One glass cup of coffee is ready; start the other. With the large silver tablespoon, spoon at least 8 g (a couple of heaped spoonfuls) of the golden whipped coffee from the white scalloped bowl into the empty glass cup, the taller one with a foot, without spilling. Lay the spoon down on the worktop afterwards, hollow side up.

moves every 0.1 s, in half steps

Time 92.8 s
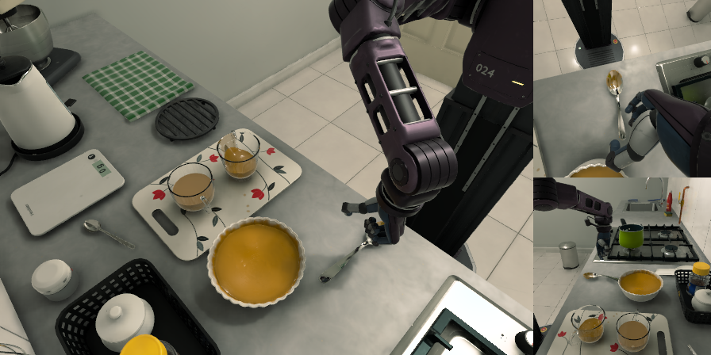C550 R538627329434571522571569490032t513509591i513570591m505537562r492534555l482533550e538557379

R502442501e511456504
R502458501e513464500
R504476501e508478501
hold
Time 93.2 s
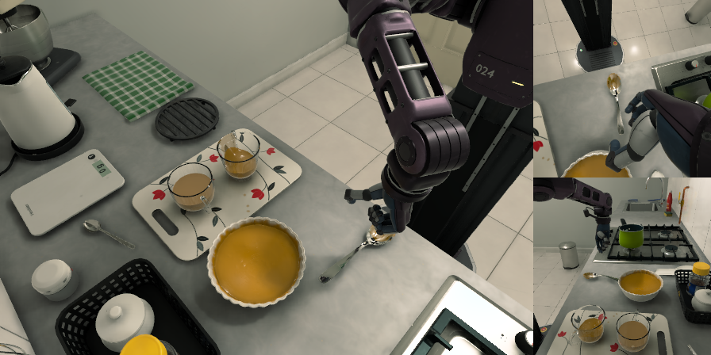C550 R538619330434571522571569490032t513509591i513570591m505537562r492534555l482533550e540549380

hold
hold
hold
hold
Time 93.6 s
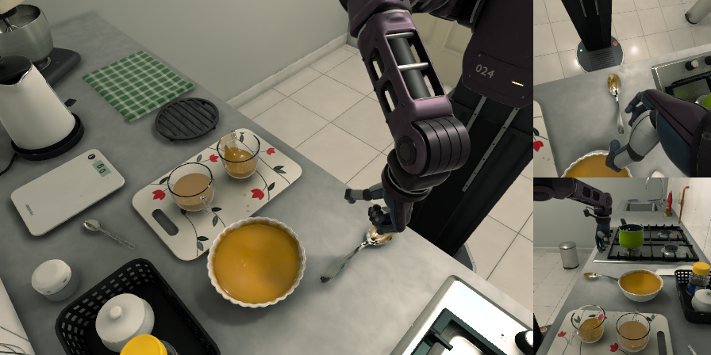C550 R538619330434571523571569490032t513509591i513570591m505537562r492534555l482533550e540549380

hold
hold
hold
hold
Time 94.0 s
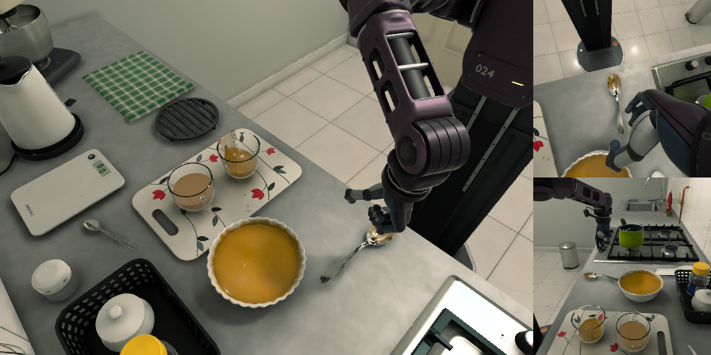C550 R538619330434571523571569490032t513509591i513570591m505537562r492534555l482533550e540549380

hold
hold
hold
hold
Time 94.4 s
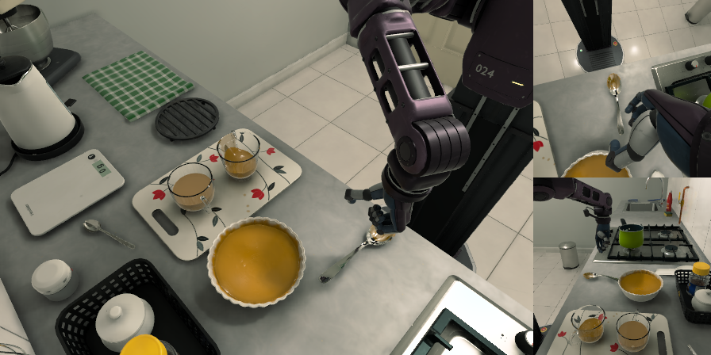C550 R538619330434571523571569490032t513509591i513570591m505537562r492534555l482533550e540549380

hold
hold
hold
hold
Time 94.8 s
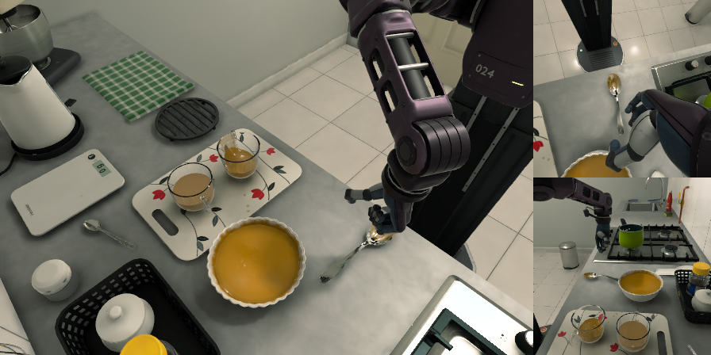C550 R538619330434571523571569490032t513509591i513570591m505537562r492534555l482533550e540549380

done
